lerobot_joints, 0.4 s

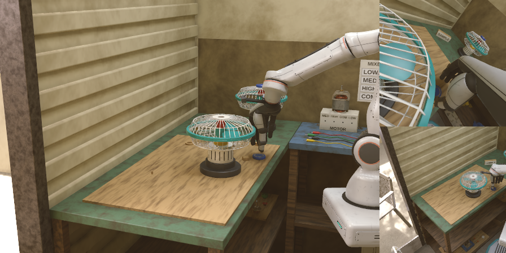R joints 30 -12 132 -57 52 66, 388 -300 923, -1 0 -100, 13 -99 0, 63, tips 21 24 177, 30 108 178, 5 109 178, -18 109 173, -39 112 155. Torso joints 412. Camera 665 1515 1490, -1 -96 -26, -100 1 0
{"j1.pos": 30.4, "j2.pos": -12.2, "j3.pos": 132.3, "j4.pos": -56.5, "j5.pos": 51.6, "j6.pos": 65.8, "grip.pos": 46, "thumb_x.pos": 21.3, "thumb_y.pos": 24.5, "thumb_z.pos": 176.7, "index_x.pos": 30.2, "index_y.pos": 108.4, "index_z.pos": 178.5, "middle_x.pos": 5.4, "middle_y.pos": 108.5, "middle_z.pos": 178.1, "ring_x.pos": -17.7, "ring_y.pos": 109.1, "ring_z.pos": 172.8, "little_x.pos": -38.8, "little_y.pos": 111.7, "little_z.pos": 155.1, "t1.pos": 412.3}

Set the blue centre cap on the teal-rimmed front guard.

{"j1.pos": 30.3, "j2.pos": -11.2, "j3.pos": 133.7, "j4.pos": -57.8, "j5.pos": 49.7, "j6.pos": 69.0, "grip.pos": 46, "thumb_x.pos": 21.5, "thumb_y.pos": 24.5, "thumb_z.pos": 176.8, "index_x.pos": 30.2, "index_y.pos": 108.5, "index_z.pos": 178.5, "middle_x.pos": 5.4, "middle_y.pos": 108.7, "middle_z.pos": 178.2, "ring_x.pos": -17.7, "ring_y.pos": 108.5, "ring_z.pos": 172.7, "little_x.pos": -38.7, "little_y.pos": 111.6, "little_z.pos": 155.0, "t1.pos": 412.2}
